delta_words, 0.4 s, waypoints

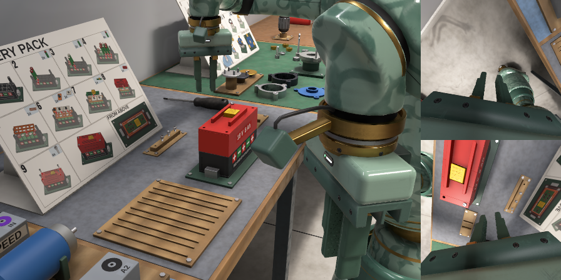R -12 333 999, 1 100 1, -99 1 -14, 20. L 124 291 360, 0 100 0, -19 0 98, 21. Base. Camera 467, 0 42 91, 100 0 0

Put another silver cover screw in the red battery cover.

R left 85 up 5 away 17 tipnear 1 ccw 51 L right 0 B500500500
